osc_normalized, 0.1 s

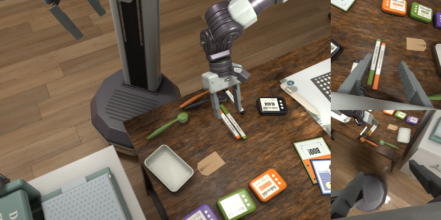R 318 71 1062, 13 62 -78, 99 -6 12, 104. L 324 485 834, 43 39 -81, 69 -73 1, 60. Camera 806 439 1553, -51 -16 -85, -31 95 0

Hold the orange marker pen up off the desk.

[0.000, 0.000, 0.000, 0.000, 0.000, 0.000, -1.00, 0.000, 0.000, 0.000, 0.000, 0.000, 0.000, -0.16]
